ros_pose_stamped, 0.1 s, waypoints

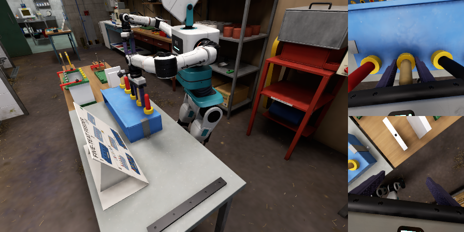R 400 -440 275, 0 0 -100, -50 -87 0, 128. L 425 111 126, 0 0 -100, 34 -94 0, 53. Base. Camera 483 1038 643, -22 -79 -57, -95 30 -4
right_pose: {position: {x: 0.4002, y: -0.4399, z: 0.2753}, orientation: {x: 0.966, y: -0.257, z: 0.002, w: 0.000}}
right_gripper: {position: 0.1280}
left_pose: {position: {x: 0.4249, y: 0.1106, z: 0.1259}, orientation: {x: -0.985, y: -0.170, z: 0.002, w: 0.001}}
left_gripper: {position: 0.0527}
base: {forward: 0.0000, left: 0.0000, turn_left: 0.000}

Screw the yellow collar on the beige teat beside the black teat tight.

right_pose: {position: {x: 0.4002, y: -0.4398, z: 0.2753}, orientation: {x: 0.968, y: -0.252, z: 0.000, w: -0.001}}
left_pose: {position: {x: 0.4245, y: 0.1105, z: 0.1261}, orientation: {x: -0.999, y: -0.040, z: 0.002, w: 0.001}}
left_gripper: {position: 0.0447}
